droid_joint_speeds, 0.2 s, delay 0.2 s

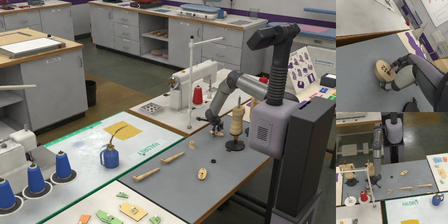R joints 105 8 -4 79 105 40 -40, 524 -336 776, 1 -7 -100, 13 -99 8, 31, tips 13 9 104, 13 67 105, 5 36 63, -9 34 56. Torso joints 779. Base. Camera -482 1240 1795, 60 -68 -43, -75 -66 0

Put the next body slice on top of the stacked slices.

[0.00, 0.00, 0.00, 0.00, 0.00, 0.00, 0.00, 0.87, 0.005, 0.068, -0.009, 0.009, -0.061, -0.014, 0.000, 0.000, -0.016, 0.000, 0.000, -0.010, 0.000, 0.000, 0.000, 0.00]
